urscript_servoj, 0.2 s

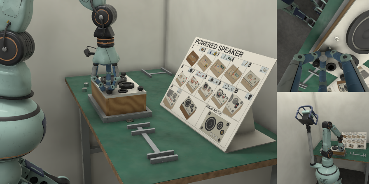R joints 24 -1 136 7 36 -34, 264 -122 109, 1 0 -100, 100 8 1, 15, tips 0 -15 145, 13 7 145, -14 8 146. Torso joints 209. Base. Camera -30 -1246 481, 33 89 -32, 94 -34 0
servoj([0.4177, -0.0259, 2.3750, 0.1285, 0.6283, -0.5994])
rq_move(229)
set_thumb([0.000, -0.015, 0.145])
set_index([0.013, 0.007, 0.145])
set_middle([-0.014, 0.008, 0.146])
set_torso([0.209])
set_base([0.000, 0.000, 0.0000])

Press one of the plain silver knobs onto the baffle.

servoj([0.4180, -0.0254, 2.3744, 0.1293, 0.6292, -0.6013])
rq_move(255)
set_thumb([0.000, -0.009, 0.142])
set_index([0.005, 0.003, 0.141])
set_middle([-0.005, 0.003, 0.142])
set_base([0.000, 0.000, 0.0001])
